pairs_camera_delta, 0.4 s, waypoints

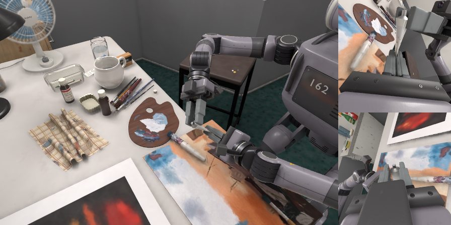R 75 25 697, -14 93 -33, -70 15 70, 25. L 129 60 745, -53 -37 76, 48 -87 -8, 6. Camera 663, -2 -73 -69

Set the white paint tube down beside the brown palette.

R: position x=+0 y=+0 z=+0 grip=-5 | L: position x=+0 y=+0 z=+0 rotation rx=+0.1 ry=+0.0 rz=+0.0 grip=+19
